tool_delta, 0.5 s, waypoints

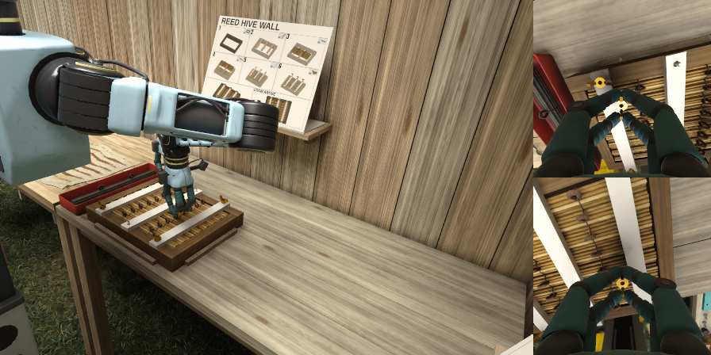R -208 532 860, 1 100 0, 65 0 -76, 0, tips 19 -7 130, 19 7 131, -19 9 130, -19 -6 130. L -290 532 1068, -1 100 0, 66 0 -75, 0, tips 19 6 131, 19 -9 131, -19 -8 131, -19 6 131. Base. Camera 633, 3 44 90, 100 -7 0

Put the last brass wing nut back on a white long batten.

R386439502501499522500t500512495i500481490m500483491r500516491 L549578503500501523500t500488494i500519490m500519490r500481490 B500500500
